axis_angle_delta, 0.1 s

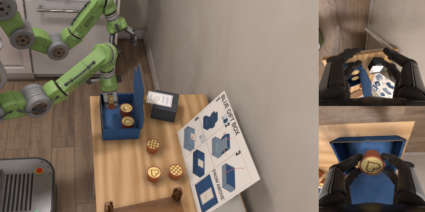R 504 -25 120, 15 -1 -99, 1 100 -1, 40, tips 19 -28 146, 18 28 146, -18 28 146, -18 -28 146. L 593 265 186, 44 -17 -88, 90 14 42, 51, tips 19 33 146, 18 -34 146, -18 -34 146, -18 34 146. Base. Camera 360 -1131 1264, 22 67 -71, 98 -16 14

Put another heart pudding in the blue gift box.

right position: 0.0 2.6 -0.7; rotation: 0.90 -0.38 0.18 0.7; gripper: 2.5; thumb: 0.0 0.8 -0.2; index: 0.0 -1.2 -0.3; middle: 0.0 -1.2 -0.3; ring: 0.0 1.2 -0.3
left position: 0.0 0.0 0.0; gripper: 5.2; thumb: 0.0 0.0 0.0; index: 0.0 0.0 0.0; middle: 0.0 0.0 0.0; ring: 0.0 0.0 0.0
base: 0.0 0.0 0.0
